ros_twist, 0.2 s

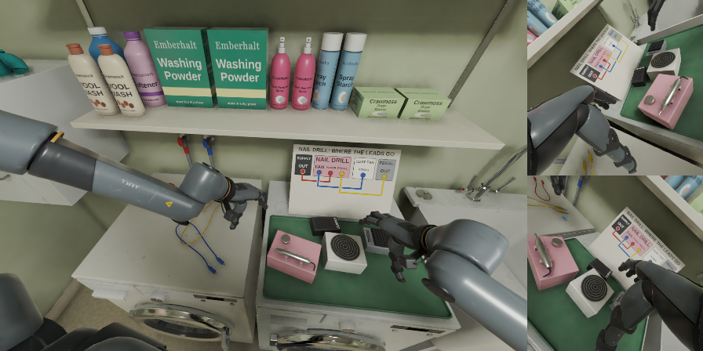R 483 -186 204, 0 0 -100, 90 43 0, 96, tips 17 -34 109, 31 125 111, 6 127 112, -20 125 109. L 471 186 217, 0 1 -100, -88 47 0, 96, tips 17 13 122, 29 -106 123, 6 -107 125, -18 -107 121. Base. Camera 129 26 703, 71 23 -66, 31 -95 0

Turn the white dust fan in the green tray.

right_twist: {linear: {x: 0.126, y: 0.119, z: -0.155}, angular: {x: 0.00, y: 0.01, z: -0.54}}
right_gripper: {position: 0.096}
right_thumb: {thumb_x: 0.000, thumb_y: 0.009, thumb_z: 0.012}
right_index: {index_x: -0.001, index_y: -0.011, index_z: 0.007}
right_middle: {middle_x: 0.000, middle_y: -0.016, middle_z: 0.013}
right_ring: {ring_x: 0.002, ring_y: -0.006, ring_z: 0.005}
left_twist: {linear: {x: 0.000, y: 0.000, z: 0.000}, angular: {x: 0.00, y: 0.00, z: 0.00}}
left_gripper: {position: 0.096}
left_thumb: {thumb_x: 0.000, thumb_y: 0.000, thumb_z: 0.000}
left_index: {index_x: 0.000, index_y: 0.000, index_z: 0.000}
left_middle: {middle_x: 0.000, middle_y: 0.000, middle_z: 0.000}
left_ring: {ring_x: 0.000, ring_y: 0.000, ring_z: 0.000}
cmd_vel: {linear: {x: 0.000, y: 0.000}, angular: {z: 0.00}}
